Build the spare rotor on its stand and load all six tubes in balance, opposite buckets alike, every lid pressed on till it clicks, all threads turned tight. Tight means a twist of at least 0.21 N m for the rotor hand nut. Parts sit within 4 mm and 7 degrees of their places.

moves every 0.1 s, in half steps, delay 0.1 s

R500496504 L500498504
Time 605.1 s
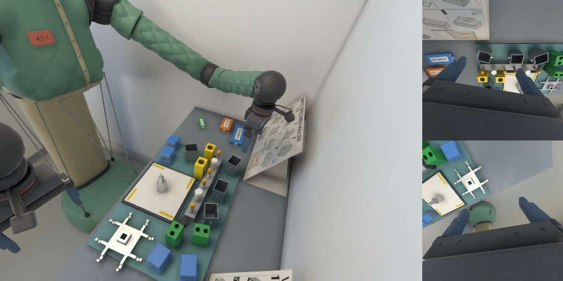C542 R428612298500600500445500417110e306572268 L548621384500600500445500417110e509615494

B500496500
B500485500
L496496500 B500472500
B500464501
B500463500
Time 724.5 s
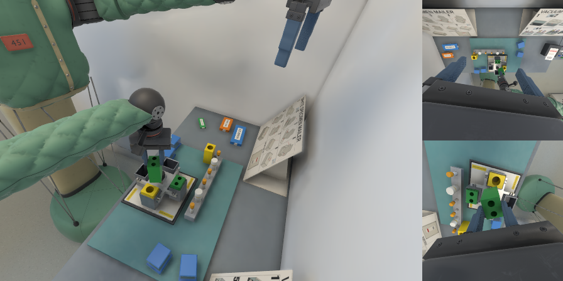C542 R463630363500600500400500504037e378573270 L542533353500600500445500417110e509519469

R446512552502550502500
R465522533500532500500
R483524515500514500500
R494518503
hold
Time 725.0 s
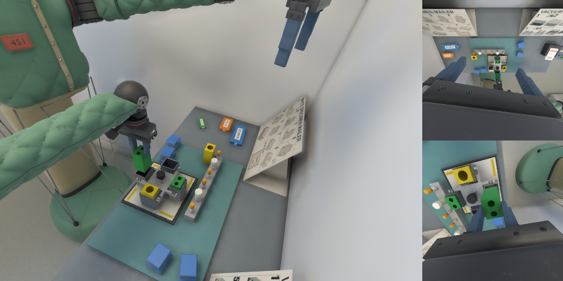C542 R453635372499600500406499534037e379578272 L542534353500600500445500417110e509519469

hold
hold
R498508502
R498520500
R498530500
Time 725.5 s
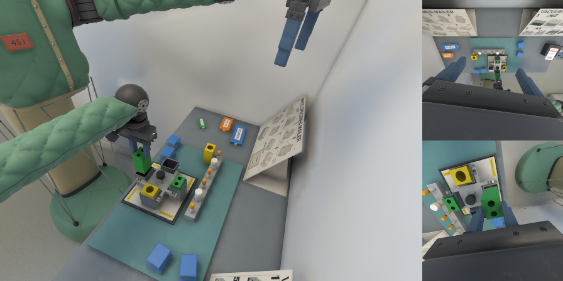C542 R453638372499600500406499534037e378580272 L542533353500600500445500417110e509519469

R498530498
R496540500e498520504
R496548500
R498556502
R498554502
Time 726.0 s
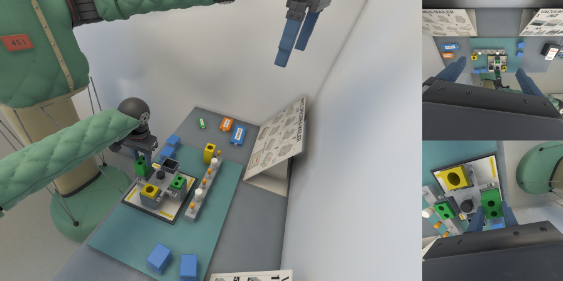C542 R453648372499600500406499534037e378583272 L542534353500600500445500417110e509519469

R498542500
R496530500
R498514500
hold
R498496502
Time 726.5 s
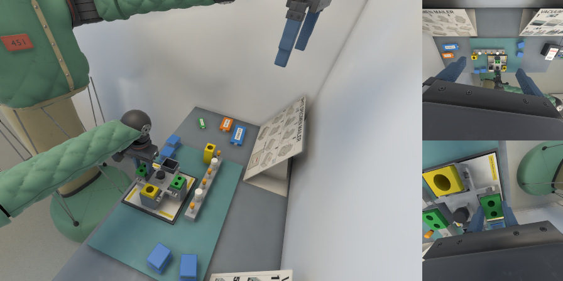C542 R453657372499600500406499534037e377589274 L542534353500600500444500417110e509519469

hold
hold
hold
R498498500500500500527
hold
hold
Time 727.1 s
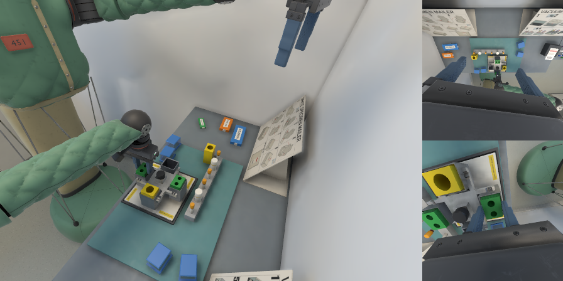C542 R453657372499600500406499534061e377589274 L542534353500600500445500417110e509519469

R496496502
R498490502
R498476500
R502464502500498500500
R509458507500492500500
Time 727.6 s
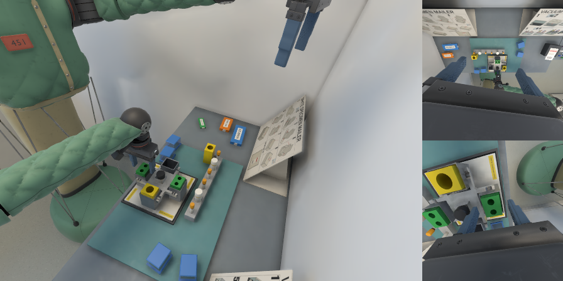C542 R453653372499600500406499534064e377587273 L542534353500600500445500417110e509519469

R528466520500478498500
R553480535500458498500
R578492551500440500500
R597496560500428500500
R605498567500420500500 L498498502
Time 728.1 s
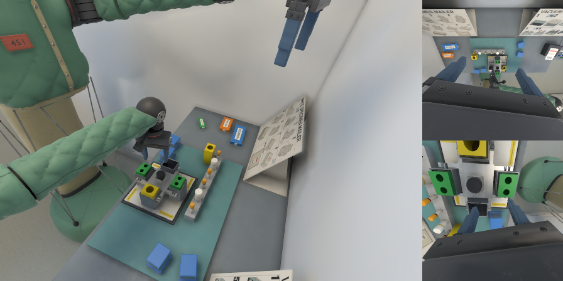C542 R469649382499600500400499494064e393583283 L542534353500600500445500417110e509519469

R609498569500416498500
R607496567500418498500
R607496567500418498500
R607496565502418498500
R605496565502418498500
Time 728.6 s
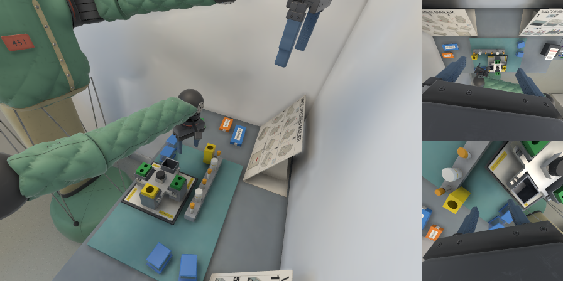C542 R494649398499600500425499434064e412578300 L542534353500600500444500417110e509519469

R595502558500426498500
R578510549500438496500
R551520532500458496500
R525526516500478498500
R508522505500492498500
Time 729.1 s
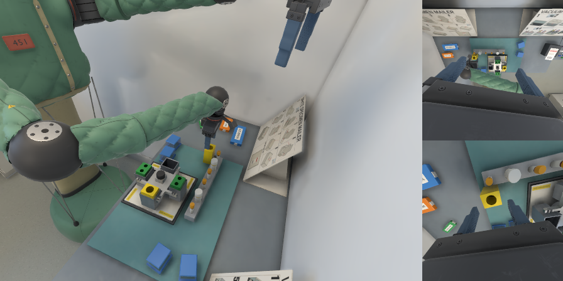C542 R515653411500600500470500405064e427577321 L542534353500600500444500417110e509519469

R500510500
hold
R496498500
hold
hold
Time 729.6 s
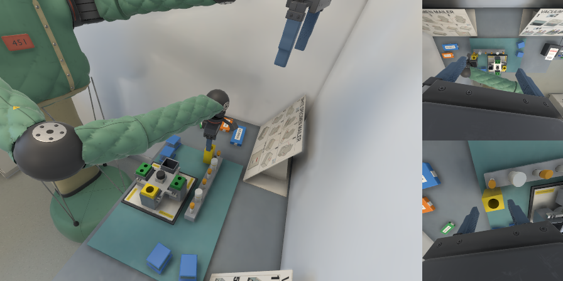C542 R515655411500600501471501404064e428578322 L542534353500600500445500417110e509519469

R496510498
R494522498
R494528498
R496524500
R498514500
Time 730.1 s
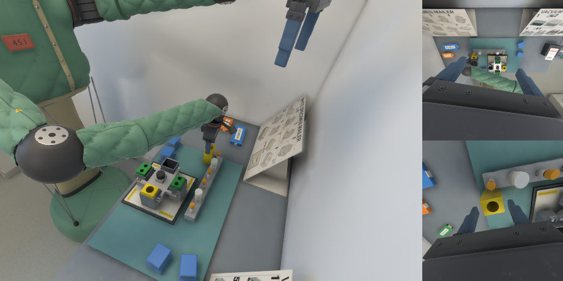C542 R515660411500600501470501404064e427580322 L542534353500600500445500417110e509519469

hold
hold
hold
R498496500500500500477
hold
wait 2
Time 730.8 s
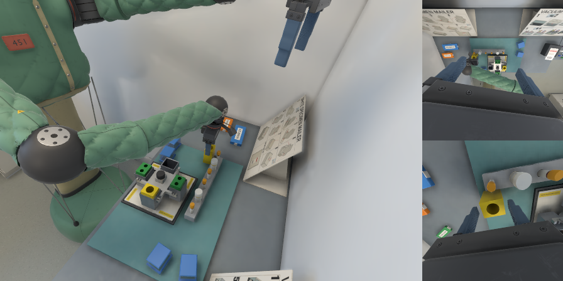C542 R515661411500600501471501404061e427581322 L542534353500600500444500417110e509519469

hold
hold
R496494500500500500493
R496484500500500500504
R496466500
R498436498
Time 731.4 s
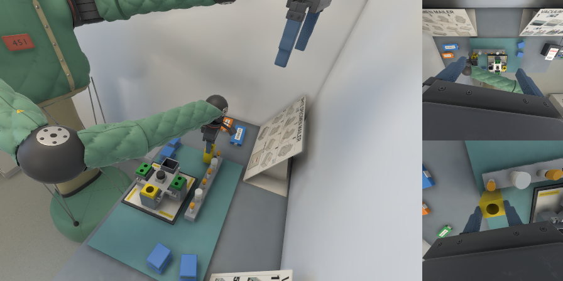C542 R515659411500600501470501404047e427580322 L542534353500600500445500417110e509519469

R494410498500502500500
R485396491500514500500
R471402482500530500500
R451422468500554500500
R435450456500574500500
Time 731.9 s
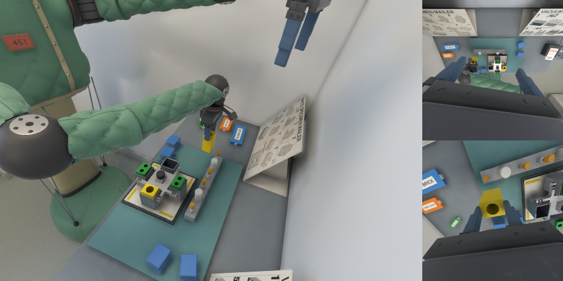C542 R510636407501600500451501413047e425568313 L542534353500600500444500417110e509519469

R424478447500586500500
R420490445502590500500
R418496445502592502500
R418498445500594502500
R420498447500592502500
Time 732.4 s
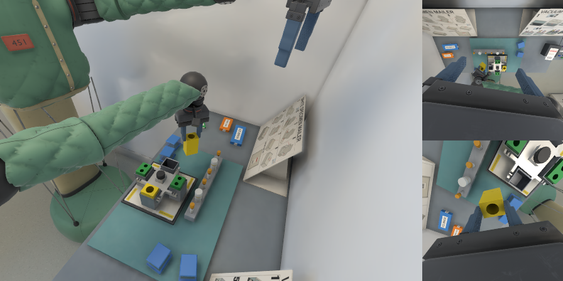C542 R490634393501600500403501474047e410570295 L542534353500600500445500417110e509519469

R424498449500588500500
R435498456500576500500
R449500466500558500500
R468506479500536502500
R483510491500518502500
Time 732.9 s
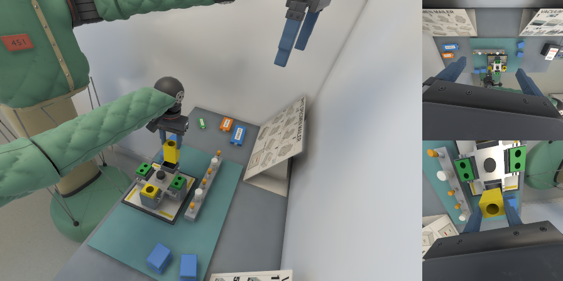C542 R476635383501600500406501533047e398574284 L542534353500600500445500417110e509519469

R494506499
hold
R498498500
hold
hold
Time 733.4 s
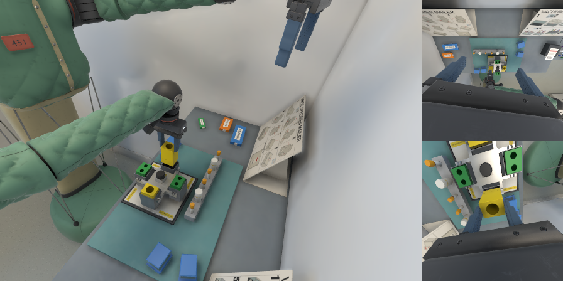C542 R476636383500600500406500535047e398575284 L542534353500600500445500417110e509519469

hold
R500504500
R500510500
R500512500
R498510500
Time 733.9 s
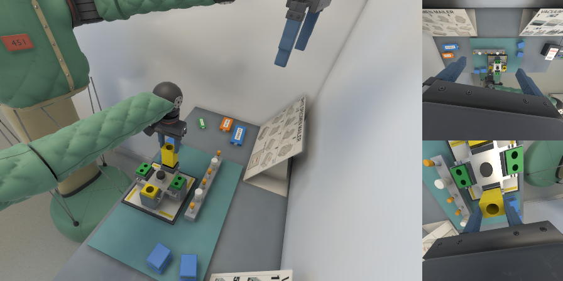C542 R476638382500600500406500535047e398576284 L542534353500600500444500417110e509519469

R496518500
R496528500
R496540500
R498548502
R498554500
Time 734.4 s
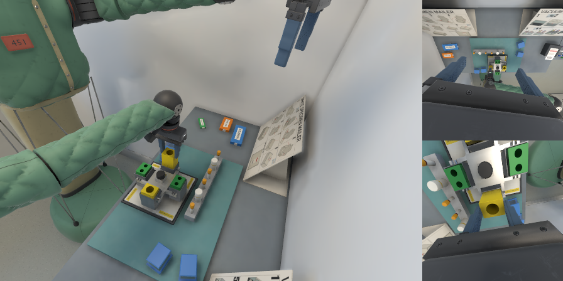C542 R476647383500600500406500535047e397580285 L542534353500600500445500417110e509519469

R496554500
R496542500
R498528500
R498514500
hold
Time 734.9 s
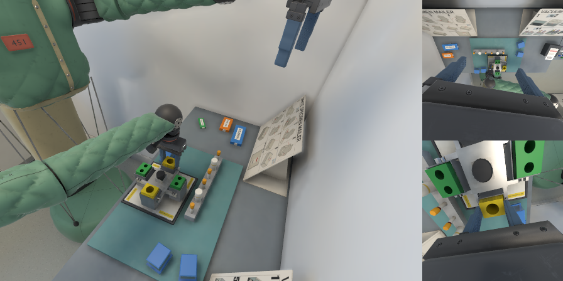C542 R476657383500600500406500535047e396585286 L542534353500600500445500417110e509519469

hold
hold
R498498500500500500513
hold
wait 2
R496496500
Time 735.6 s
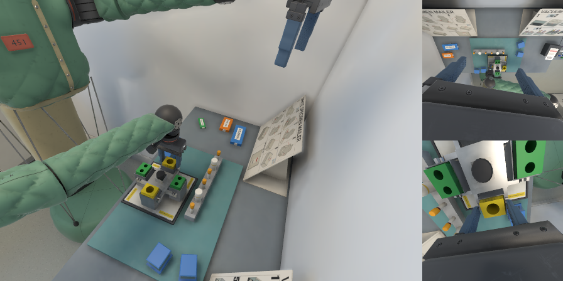C542 R476657383500600500406500535060e396586286 L542534353500600500445500417110e509519469

R496484500
R498472500
R502468498
R508474495
R527482486
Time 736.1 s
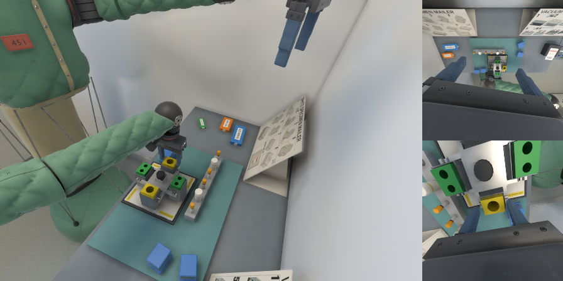C542 R477653382500600500406500535060e397583286 L542534353500600500444500417110e509519469

R550492476
R573496466
R588498457
R594496456
R592496456
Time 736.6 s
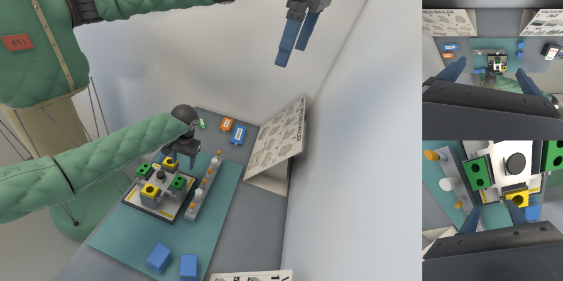C542 R491652376500600500406500535060e401582289 L542534353500600500445500417110e509519469

R579498462
R559504471
R534514483
R513520493
R502516498
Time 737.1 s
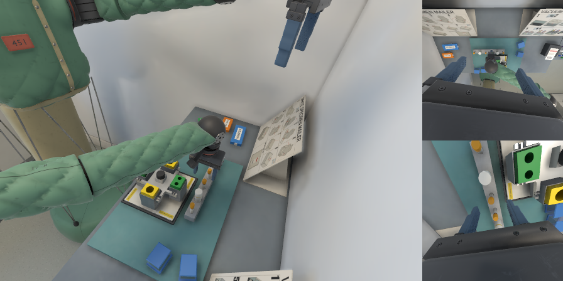C542 R510653367500600500406500535060e407581295 L542534353500600500444500417110e509519469

R498504498
hold
hold
R498512502500500500470
R498530502
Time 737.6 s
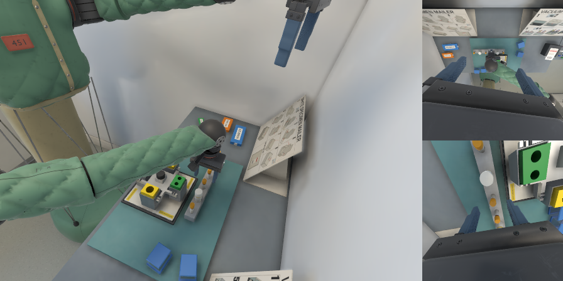C542 R511656367500600500406500535060e407582296 L542534353500600500445500417110e509519469

R496538500
R496534498
R496520500
R496506502
hold
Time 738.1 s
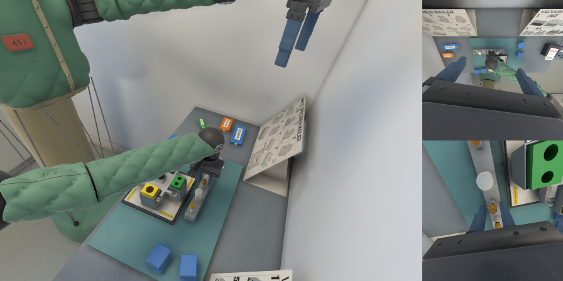C542 R511664367500600500406500535030e407586297 L542534353500600500445500417110e509519469

hold
hold
R498496500500500498480
hold
hold
hold
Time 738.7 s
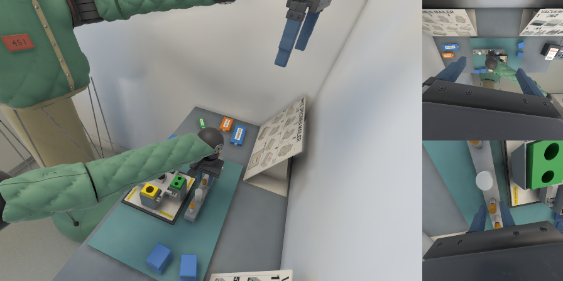C542 R510664367501600500406501535029e407586297 L542534353500600500445500417110e509519469

hold
hold
hold
R496484500500500500497
R496466500500500500506
R498436500
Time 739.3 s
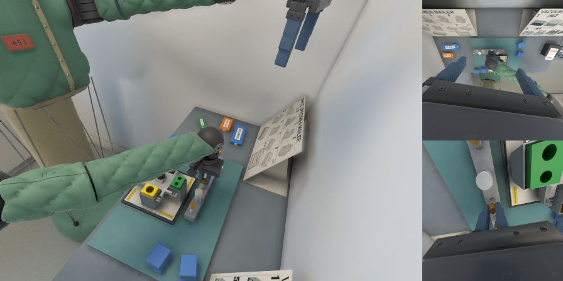C542 R510661367501600500406501535013e407585296 L542534353500600500445500417110e509519469

R494410499
R478392496
R456394494
R429414490
R409440486500500502500
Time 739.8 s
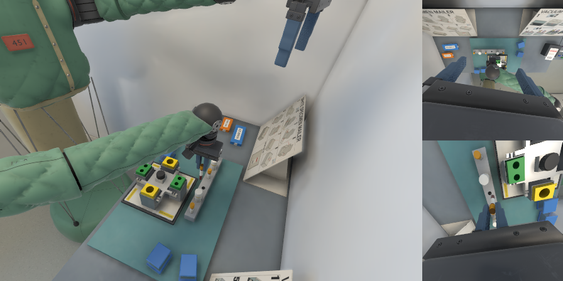C542 R505639366501600500406501535013e405575291 L542534353500600500444500417110e509519469

R409466486
R427488490
R454506494
R476514498
R492510499
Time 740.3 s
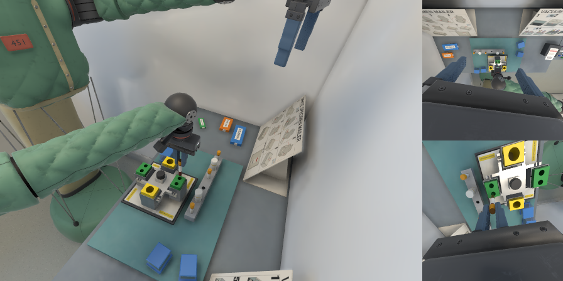C542 R487635364500600500406500535013e393572280 L542534353500600500445500417110e509519469

hold
hold
hold
hold
hold
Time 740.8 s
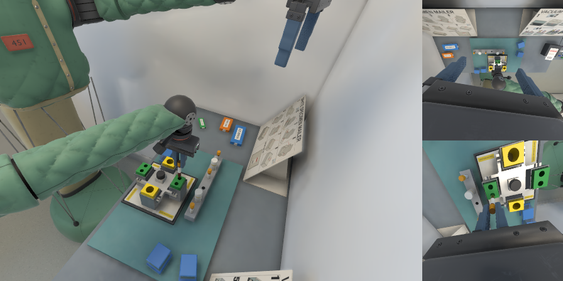C542 R487636364500600500406500535013e393573280 L542534353500600500444500417110e509519469

R498508500
R498518502
R496524502
R496522500
R496532500
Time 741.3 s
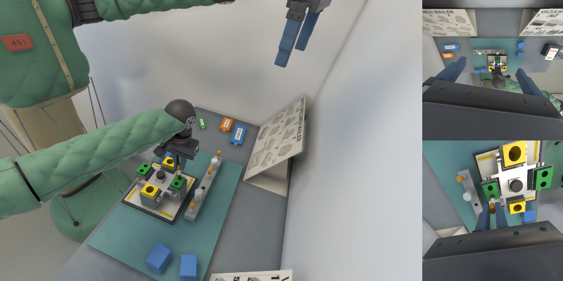C542 R487640364500600499406500535013e393575281 L542534353500600500445500417110e509519469

R498540500
R498546500
R498542500
R496534500
R498524500
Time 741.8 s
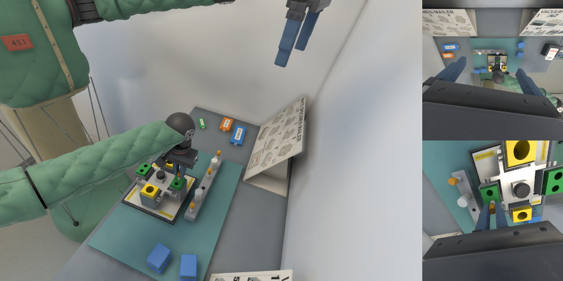C542 R487651364500600499406500535013e393580282 L542534353500600500445500417110e509519469

hold
hold
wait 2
R496500500500500500517
hold
hold
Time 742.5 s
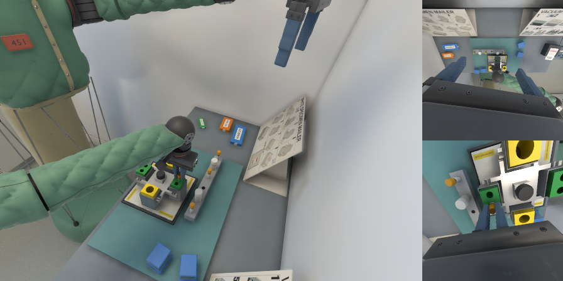C542 R487653364500600499406500535013e392582282 L542534353500600500445500417110e509519469

hold
hold
hold
R498488502
R498476500
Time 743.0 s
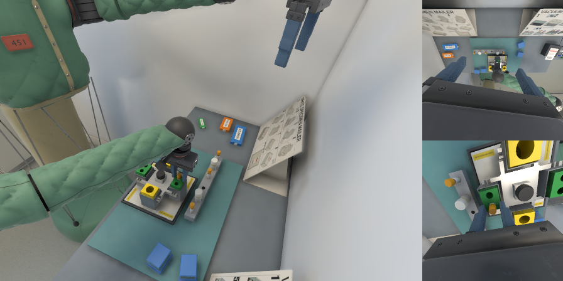C542 R487653364500600499406500535030e392582282 L542534353500600500444500417110e509519469

R500464496
R505458486
R514464471
R526478450
R536494433
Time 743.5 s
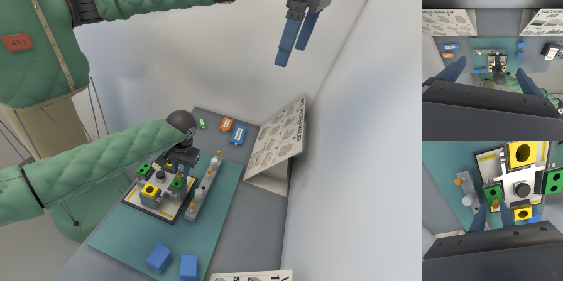C542 R489646361500600499406500535030e392578281 L542534353500600500445500417110e509519469

R541502423
R538514429
R533534443
R521544462
R510540479
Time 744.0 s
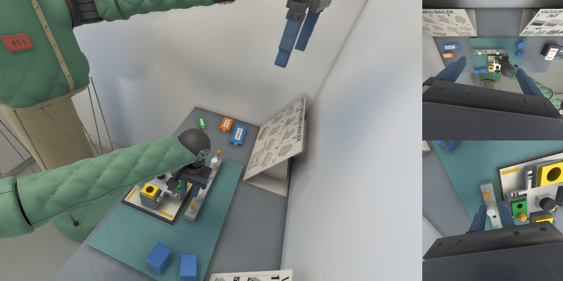C542 R499649344500600500406500535030e391578280 L542534353500600500445500417110e509519469

R501526492
R498512500
hold
hold
hold
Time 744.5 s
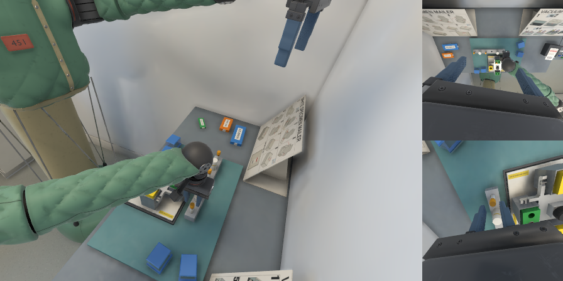C542 R501656341500600499406500535030e391581281 L542534353500600500445500417110e509519469

R496512500
R496530500
R496540500
R498534500
R498518500
R498506500
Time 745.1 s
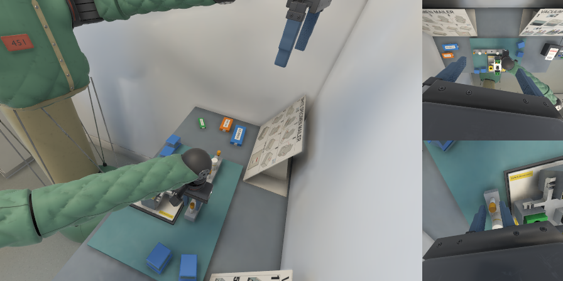C542 R501663341500600499406500535030e391584282 L542534353500600500445500417110e509519469

R498496500
hold
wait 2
R498498500500500500480
hold
hold
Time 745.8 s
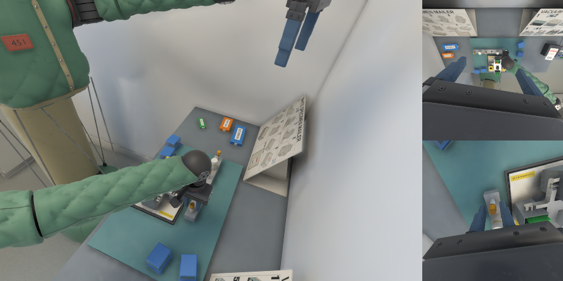C542 R501664341500600499406500535022e391585282 L542534353500600500445500417110e509519469

hold
R496490500
R496476500500500498497
R498452502500500498497
R496424502500500500506
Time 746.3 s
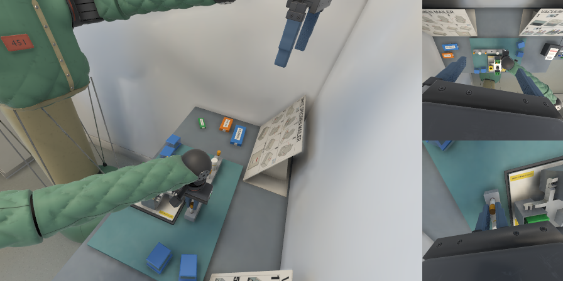C542 R501661341501600499406501535013e391583281 L542534353500600500445500417110e509519469

R487400511
R474388524
R458402543
R445422560e501470494
R439454563
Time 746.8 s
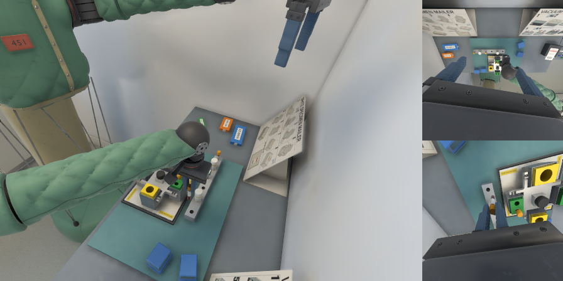C542 R495638347501600499406501535013e389572277 L542534353500600500445500417110e509519469

R445476556
R461498537
R478510520
R491512507
R496506502
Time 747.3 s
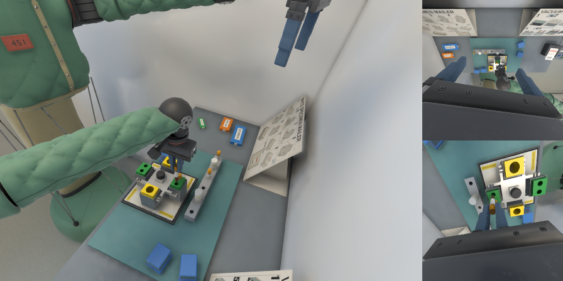C542 R485635358500600499406500535013e389572277 L542534353500600500445500417110e509519469

hold
hold
hold
R498506500
R498518500
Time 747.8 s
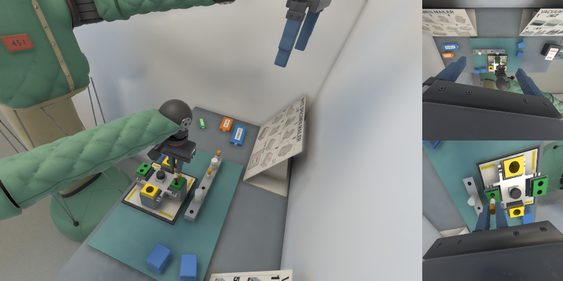C542 R485636358500600499406500535013e389572277 L542534353500600500444500417110e509519469

R498524502
R498524500
R498530500
R496540500
R496546502
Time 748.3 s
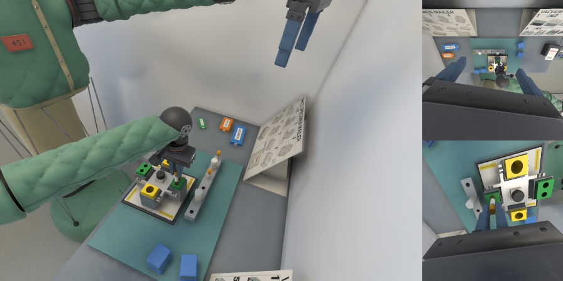C542 R485643358500600499406500535013e388577278 L542534353500600500445500417110e509519469

R496544500
R498534500
R498524500
R498510500
hold
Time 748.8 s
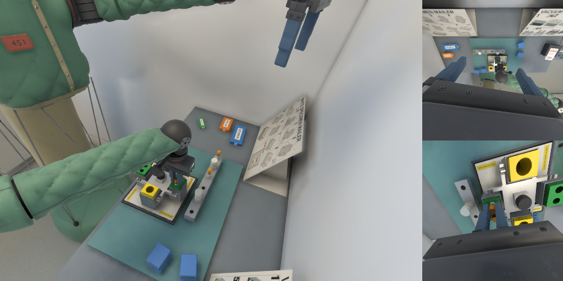C542 R485653358500600499406500535013e388581279 L542534353500600500445500417110e509519469

hold
R496498500500500500530
hold
hold
R498498500
hold
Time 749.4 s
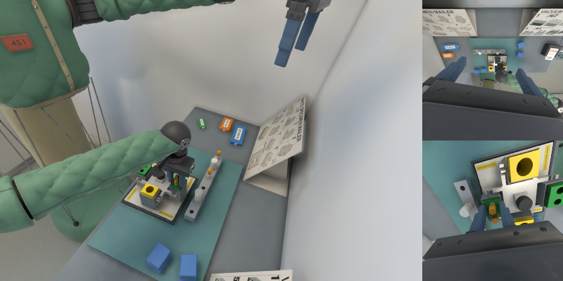C542 R485653358500600499406500535041e388581279 L542534353500600500445500417110e509519469

hold
R498494500
R498482500
R500470500
R512460497
